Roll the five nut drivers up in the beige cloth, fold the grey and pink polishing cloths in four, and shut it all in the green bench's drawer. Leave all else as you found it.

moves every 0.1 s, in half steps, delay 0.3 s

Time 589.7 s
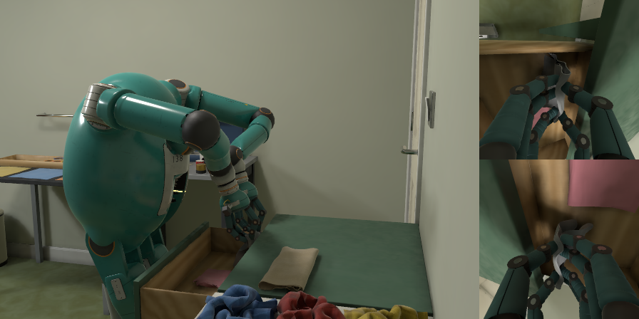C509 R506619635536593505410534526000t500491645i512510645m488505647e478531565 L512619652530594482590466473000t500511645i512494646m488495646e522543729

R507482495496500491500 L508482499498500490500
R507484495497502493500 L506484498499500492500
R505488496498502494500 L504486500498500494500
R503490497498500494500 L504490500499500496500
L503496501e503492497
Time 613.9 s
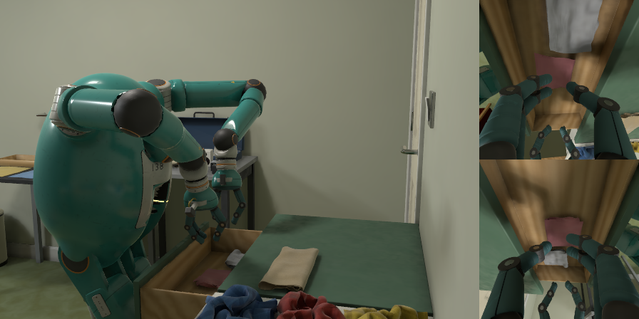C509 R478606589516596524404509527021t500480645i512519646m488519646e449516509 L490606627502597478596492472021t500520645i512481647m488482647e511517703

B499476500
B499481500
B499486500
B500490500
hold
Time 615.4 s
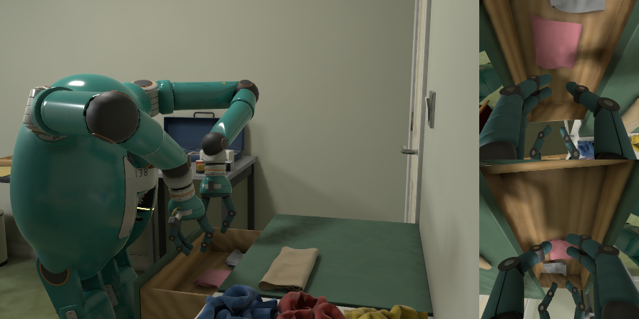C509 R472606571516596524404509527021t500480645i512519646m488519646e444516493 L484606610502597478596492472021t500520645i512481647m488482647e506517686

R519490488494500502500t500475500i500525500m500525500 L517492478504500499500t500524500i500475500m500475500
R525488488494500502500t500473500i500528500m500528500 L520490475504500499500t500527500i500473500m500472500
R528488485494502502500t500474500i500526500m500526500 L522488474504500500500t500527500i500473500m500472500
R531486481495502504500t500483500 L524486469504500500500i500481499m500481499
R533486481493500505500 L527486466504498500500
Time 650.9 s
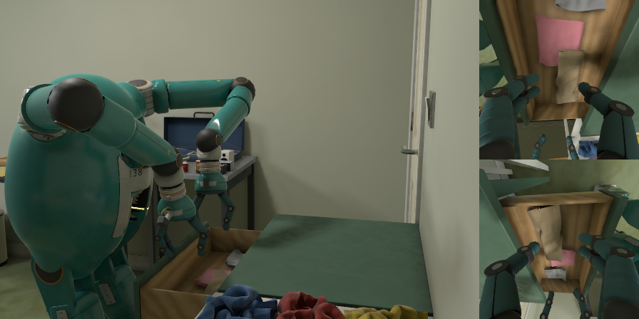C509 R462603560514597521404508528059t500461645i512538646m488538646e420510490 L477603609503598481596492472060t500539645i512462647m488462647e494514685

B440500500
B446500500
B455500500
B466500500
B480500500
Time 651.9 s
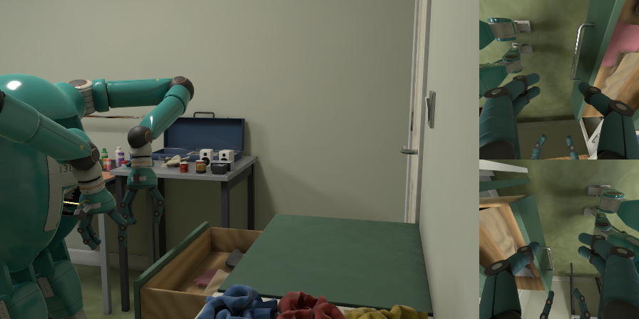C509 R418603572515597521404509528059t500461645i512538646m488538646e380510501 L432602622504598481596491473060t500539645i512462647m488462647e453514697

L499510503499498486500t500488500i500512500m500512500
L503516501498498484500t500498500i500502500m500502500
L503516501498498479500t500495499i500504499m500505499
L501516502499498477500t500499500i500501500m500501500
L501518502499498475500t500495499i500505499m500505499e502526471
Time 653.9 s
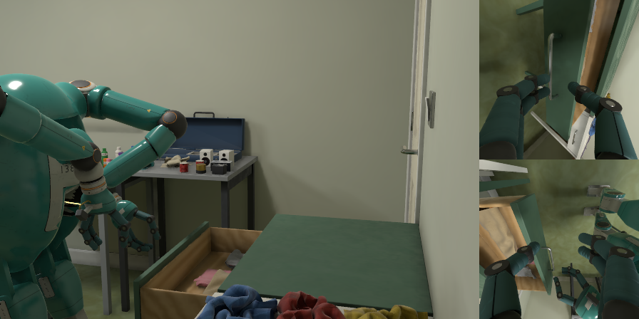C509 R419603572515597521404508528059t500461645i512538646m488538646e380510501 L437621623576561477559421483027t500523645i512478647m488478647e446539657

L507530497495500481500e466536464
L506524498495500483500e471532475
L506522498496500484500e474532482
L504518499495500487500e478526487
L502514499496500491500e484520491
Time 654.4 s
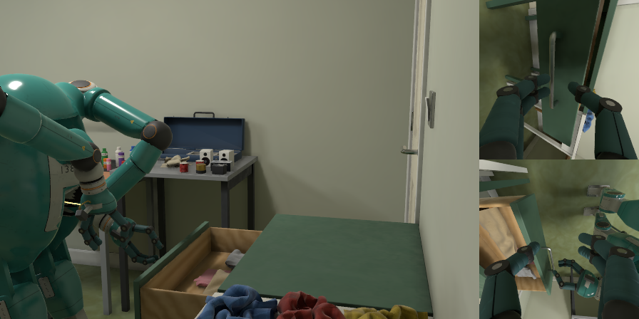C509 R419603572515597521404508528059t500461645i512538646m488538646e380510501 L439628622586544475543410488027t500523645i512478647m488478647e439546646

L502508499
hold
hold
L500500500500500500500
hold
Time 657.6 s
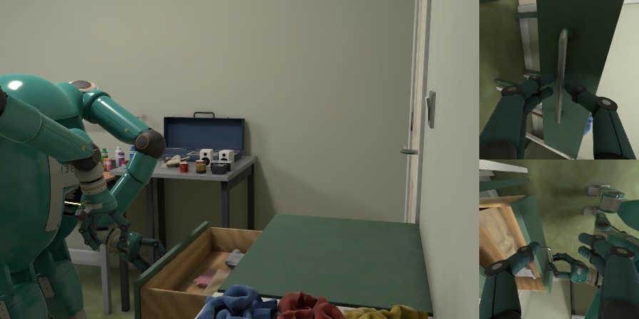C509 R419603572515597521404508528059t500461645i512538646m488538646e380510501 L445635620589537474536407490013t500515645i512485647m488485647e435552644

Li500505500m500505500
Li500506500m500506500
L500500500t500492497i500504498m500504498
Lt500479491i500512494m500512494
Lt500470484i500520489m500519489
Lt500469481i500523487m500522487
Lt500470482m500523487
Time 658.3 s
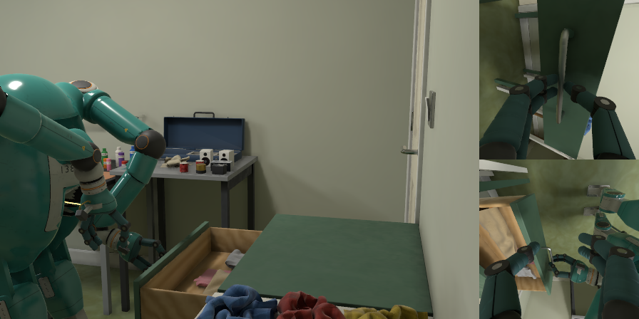C509 R419603572515597521404508528059t500461645i512538646m488538646e380510501 L445636621589537474536407490006t500514646i512491647m488491647e435552644

hold
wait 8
L504500499
L511500496e500490496
L521500494e502486495
L529498491500500500500
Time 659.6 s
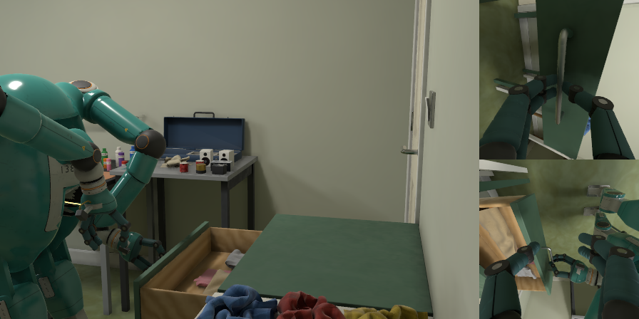C509 R419603572515597521404508528059t500461645i512538646m488538646e380510501 L445635620589537474536407490003t500512645i512491646m488491646e435552644

L525500492t500480488i500521488m500522488
L523498493501500502500t500483489i500516491m500516491
L532498489501500502500t500484490
L544496487t500507506i500497504m500497504
L555496483e508478499
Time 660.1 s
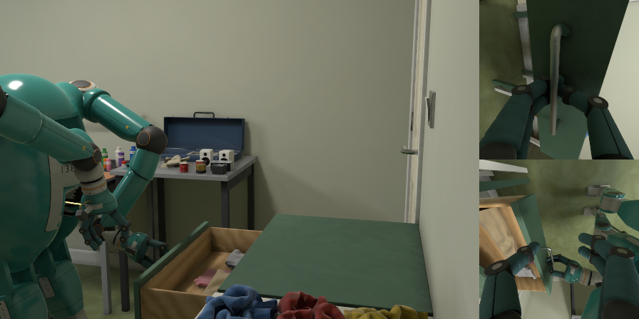C509 R419603572515597521404508528059t500461645i512538646m488538646e380510501 L451636619589538474536407489000t500500639i512499643m488499643e436549643

L544498487t500505505
L527500492500500500500t500499500i500502499m500503499
Lt500487493i500512494m500513493
Lt500478485i500521488m500521488
L502500499500500500500t500478485m500521488
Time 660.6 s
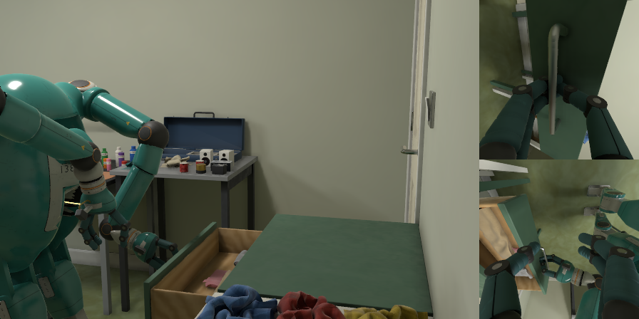C509 R418603572515597521404509528059t500461645i512538646m488538646e380510501 L457635617588539475538408489000t500502643i512497646m488497646e438545644

hold
hold
hold
hold
L512496497
L519494495499500498500t500486490i500514492m500514492
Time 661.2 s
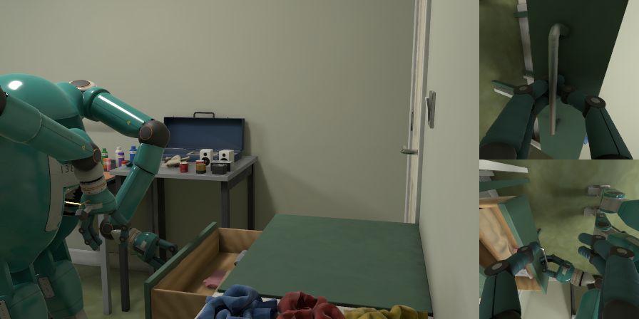C509 R419603572515597521404509528059t500461645i512538646m488538646e380510501 L457635617588540475538408488000t500499641i512499644m488499644e438545644

L531494492t500491494i500509496m500509495
L541496488t500497497i500504498m500505498
L548498485t500503501i500500501m500500501e504486499
L551498487t500507502i500497502m500497502e504486499
L554500485e504488500
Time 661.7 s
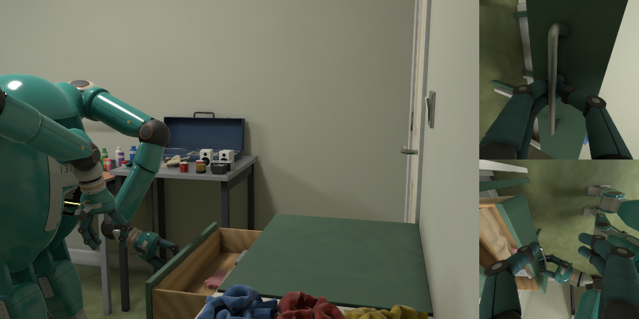C509 R418603572515597521404509528059t500461645i512538646m488538646e380510501 L459635616588540475539409488000t500499641i512498644m488498644e438544644

L558502484i500496502e505490502
L560502483t500499500i500500501m500501500e505492502
L562502482t500488494i500509496m500509496e506492504
L565502481t500478486i500517490m500517490e504494505
L567500480t500478486i500517490m500518490
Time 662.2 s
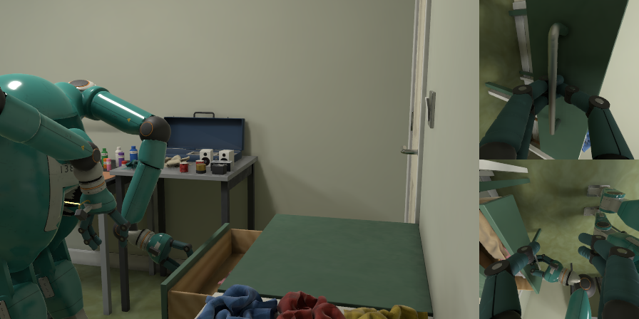C509 R418603572515597521404509528059t500461645i512538646m488538646e380510501 L470635613588540475538408489000t500503641i512499644m488499644e439542644

L565498479
L565496479499498498500
L565496479
L567496478499500496500t500480488i500517491
L565496479
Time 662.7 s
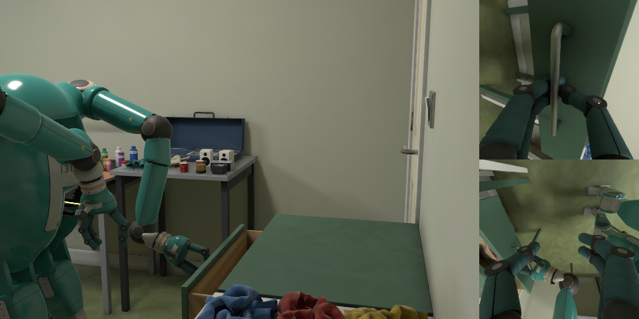C509 R418603572515597521404509528059t500461645i512538646m488538646e380510501 L482636610588540475538408489000t500499640i512501643m488501643e440541645

L562494478t500486491i500512494m500513494
L558494479t500491495i500508497m500508497
L557496480499500496500t500497498i500503499m500504499
L555496483t500503500i500499501m500499501
L550496485t500507502i500496502m500496502
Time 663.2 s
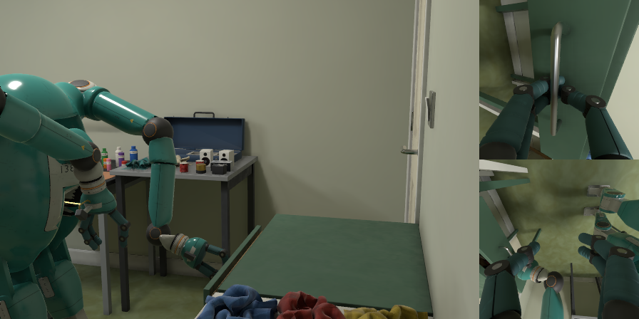C509 R418603572515597521404509528059t500461645i512538646m488538646e380510501 L496636605589539475538408489000t500499641i512500644m488500644e440543647

L545498484i500496502
L542498486m500496502
L536498488499500498500i500495503
L532498489t500494497i500504499m500504499
Lt500484490i500513493m500513493
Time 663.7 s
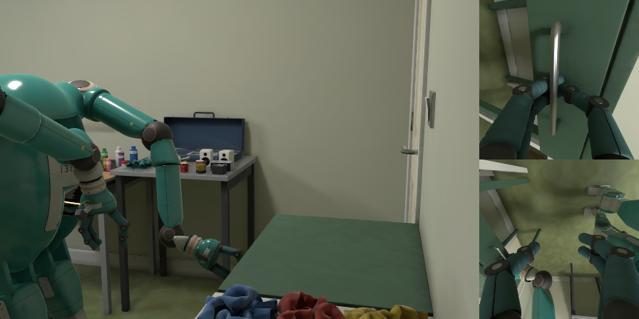C509 R418603572515597521404509528059t500461645i512538646m488538646e380510501 L505636603589538475537408490000t500503641i512499644m488499644e440546648

L517498493t500478486i500517490m500518490
Li500517490
Lt500481488i500516491
hold
L517492493i500517491m500517491
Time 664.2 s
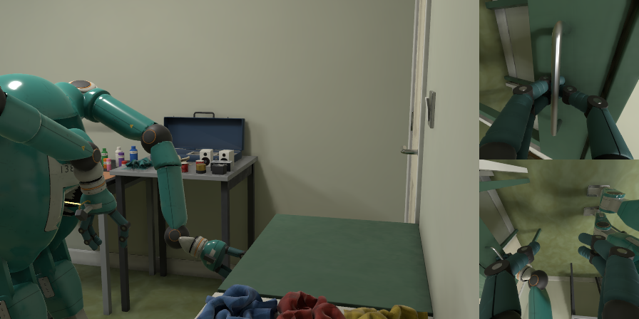C509 R418603572515597521404509528059t500461645i512538646m488538646e380510501 L508637602589538475537408490000t500499640i512500643m488500643e439548648

L519494493
L523494493t500486491i500513494m500513494
L523494493t500492495i500508497m500508497
L520494492t500498499i500503500m500503500
L520494492t500504502i500498502m500499502
L521496494t500507503i500495503m500496503
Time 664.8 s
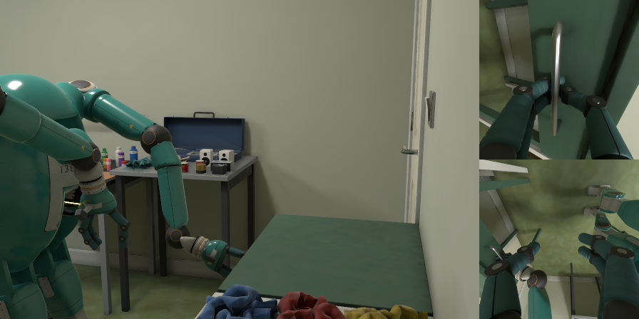C509 R418603572515597521404509528059t500461645i512538646m488538646e380510501 L509636602589538475537408490000t500499640i512500643m488500643e439549648

L521496494t500506502
L519498495m500496502
L519498495
L519498495t500505501i500495502m500495502
L521498494t500505502
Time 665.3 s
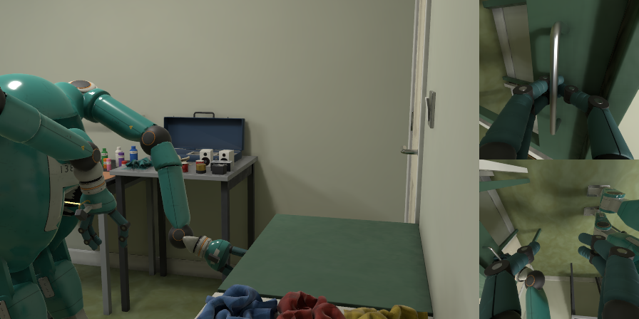C509 R418603572515597521404509528059t500461645i512538646m488538646e380510501 L511636601589538475537407490000t500503641i512499644m488499644e439550648

L521498494
L521496494t500505502i500494503
L519496495m500494503
L521496494t500506502
L523496493499502498500i500493503
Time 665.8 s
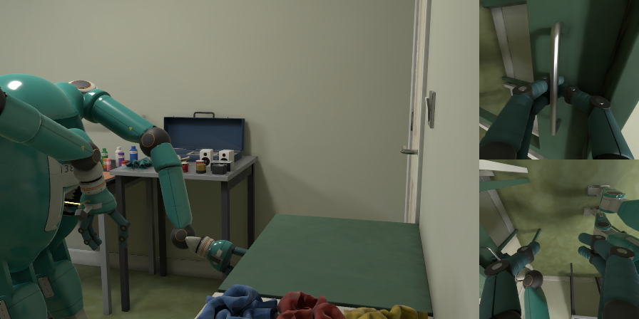C509 R418603572515597521404509528059t500461645i512538646m488538646e380510501 L513636601589538475537408490000t500503641i512499644m488499644e438551648

L525496492
L526494494499500498500m500493504
L524492495t500502500i500496502m500496502
L524492495t500497497i500501500m500501500
L526492494t500495495i500502499m500502499
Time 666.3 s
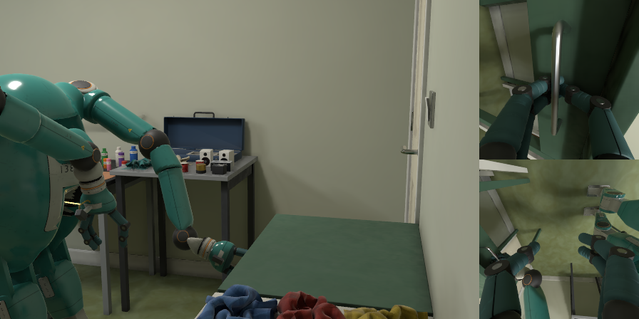C509 R418603572515597521404509528059t500461645i512538646m488538646e380510501 L514637600589537474535407490000t500503640i512499644m488499644e437553648

L526492494t500498497i500501500m500501500
L528490493t500504501i500496503m500496503
Lt500506503i500494504m500494504
L504500499500500500500t500504502i500495504m500495504
L504496499t500499499i500499502m500499502
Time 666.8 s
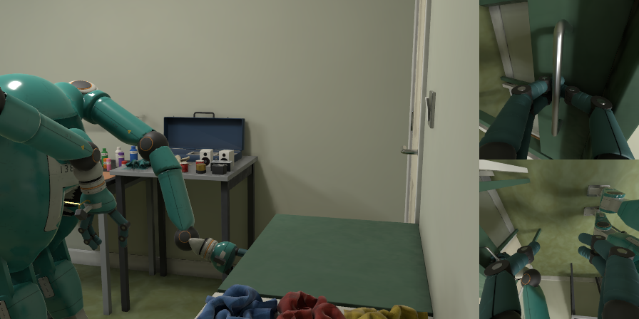C509 R418603572515597521404509528059t500461645i512538646m488538646e380510501 L515637600589538474536407490000t500502638i512500642m488500642e437554648

L506496498500500500500t500499498
hold
hold
hold
Lt500503501i500497502m500497502
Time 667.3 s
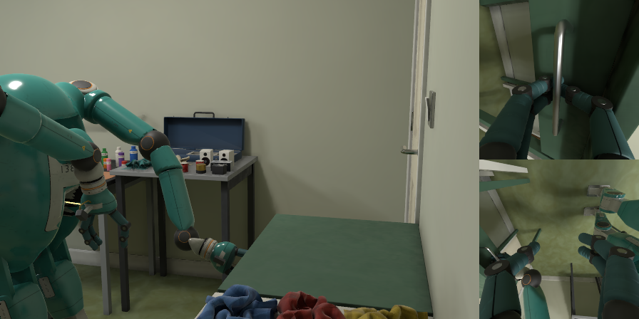C509 R418603572515597521404508528059t500461645i512538646m488538646e380510501 L515637600589538474536407490000t500503638i512499643m488499644e437553648

Lt500509504i500492504m500492504
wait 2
Lt500505502m500494503
L508488499t500501501i500499501m500499501
L506488500t500505503i500496501m500495501
L503490501t500514504i500488501m500487501
L501494502t500519504i500483501m500483501
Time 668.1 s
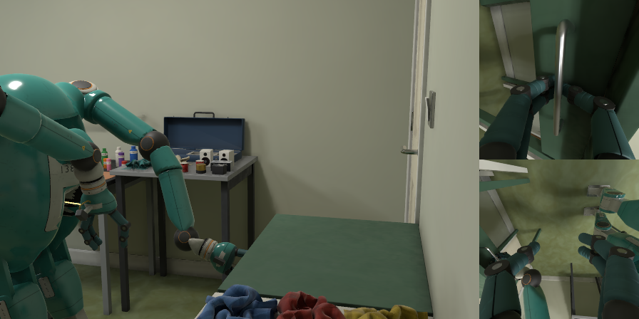C509 R419603572515597521404508528059t500461645i512538646m488538646e380510501 L515638600589538474537408490000t500507640i512494646m488494646e437553648

L498494501t500520504
Lt500520505i500492500m500492500
Lt500519505
Lt500521505
Lt500522506
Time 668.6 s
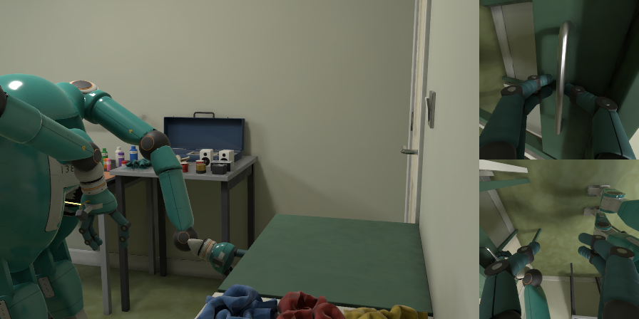C509 R419603572515597521404508528059t500461645i512538646m488538646e380510501 L514638600589538474537408490017t500512642i512479647m488479647e437553648

L506488500t500524506i500501500m500501500
Lt500525505
Lt500525505
Lt500525504m500501499
Lt500524504
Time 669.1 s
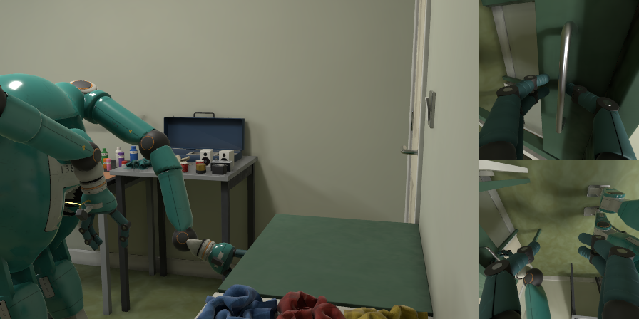C509 R419603572515597521404509528059t500461645i512538646m488538646e380510501 L513638600589538474537408490021t500515643i512477647m488477647e437553648

Lt500524504
Lt500524503
Lt500525503
hold
Lt500524503
L516486498501498497500t500523503
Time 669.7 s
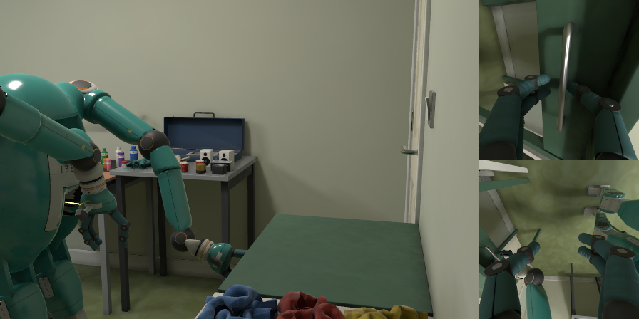C509 R418603572515597521404509528059t500461645i512538646m488538646e380510501 L512638601589538474537407490026t500522645i512478647m488479646e437553648

L511484500t500522503
L503480501
L493480505t500518503
L486478508t500513501
L477474511t500507500e513454490
L468474512t500504500
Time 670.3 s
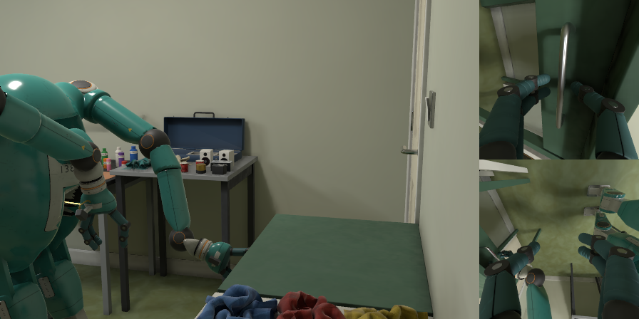C509 R419603572515597521404508528059t500461645i512538646m488538646e380510501 L511637601590537475535407490036t500532647i512478647m488479646e438550648

L465480514501502504500t500501500
R500500500 L462488517502502510500t500498499
L461490520503500512500t500492499
L461486520504500509500t500488498
L462486517503500507500t500489498
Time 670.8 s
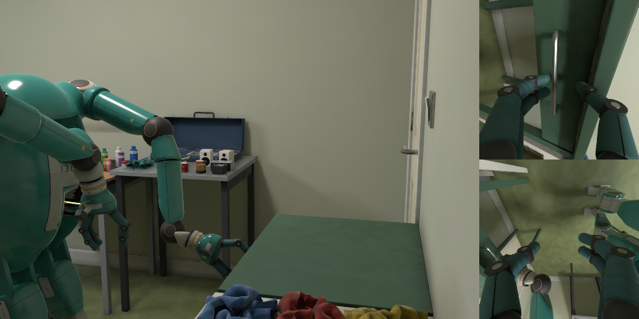C509 R418603572515597521404508528059t500461645i512538646m488538646e380510502 L503631604589538474536407489041t500536648i512478647m488479646e442539647

L463486516503500507500
L463484516503500507500e515472518
L465484516503500507500e515474522
L469486514501500508500
L473486513502500506500e510480515
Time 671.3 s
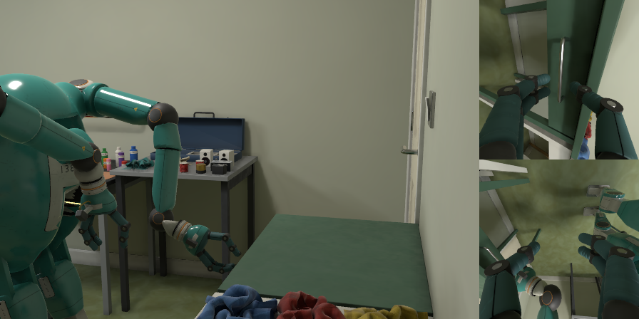C509 R418603572514597521404508528059t500461645i512538646m488538646e380510501 L493628609585546475544411487028t500523645i512478647m488479646e445530650

L478490511502500506500e508488516
L484494508e507492512
L493492503
hold
L502498499500500500500
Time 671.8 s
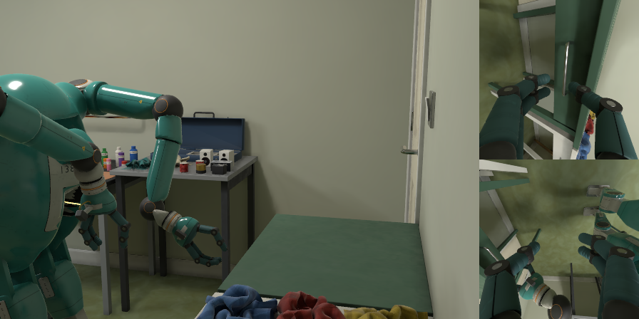C509 R418603572515597521404508528059t500461645i512538646m488538646e380510501 L485625612582552476549414485027t500523645i512478647m488479646e448526654

hold
hold
hold
hold
hold
